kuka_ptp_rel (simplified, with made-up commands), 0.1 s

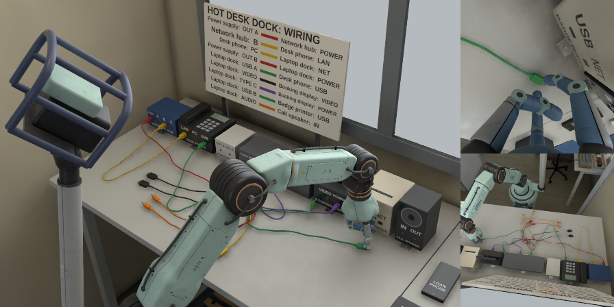R joints 19 27 69 1 68 50, 574 -202 36, 4 -8 -100, 36 -93 9, 31, tips 0 28 102, 18 11 147, -18 10 147. Torso joints 41. Base. Camera -501 -759 1179, 59 56 -58, 65 -76 -7

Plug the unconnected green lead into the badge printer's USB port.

PTP_REL {A1 -0.20, A2 -0.14, A3 0.41, A4 -0.13, A5 -0.25, A6 0.98}
GRIP(31.1)
